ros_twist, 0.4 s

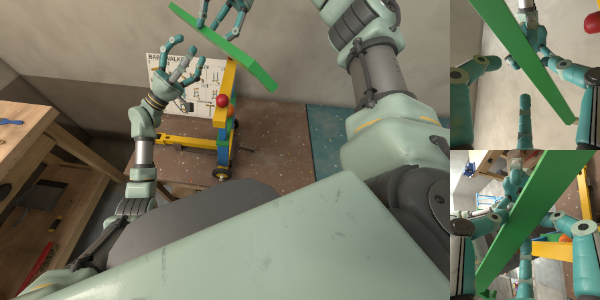R 562 -170 518, -19 77 -60, 4 -61 -79, 41, tips 0 -32 147, 22 15 145, -23 15 146. L 548 -110 489, 18 -78 61, 9 -60 -80, 67, tips 0 41 146, 36 -21 147, -36 -21 147. Base. Camera 91 -27 741, 48 -19 -86, -37 -93 0

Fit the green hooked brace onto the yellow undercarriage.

right_twist: {linear: {x: 0.000, y: 0.001, z: -0.005}, angular: {x: 0.00, y: -0.01, z: 0.01}}
right_gripper: {position: 0.026}
right_thumb: {thumb_x: 0.000, thumb_y: 0.000, thumb_z: 0.000}
right_index: {index_x: 0.000, index_y: 0.000, index_z: 0.000}
right_middle: {middle_x: 0.000, middle_y: 0.000, middle_z: 0.000}
left_twist: {linear: {x: 0.001, y: -0.002, z: 0.001}, angular: {x: 0.00, y: 0.00, z: 0.00}}
left_gripper: {position: 0.067}
left_thumb: {thumb_x: 0.000, thumb_y: 0.000, thumb_z: 0.000}
left_index: {index_x: 0.000, index_y: 0.000, index_z: 0.000}
left_middle: {middle_x: 0.000, middle_y: 0.000, middle_z: 0.000}
cmd_vel: {linear: {x: 0.000, y: 0.000}, angular: {z: 0.000}}
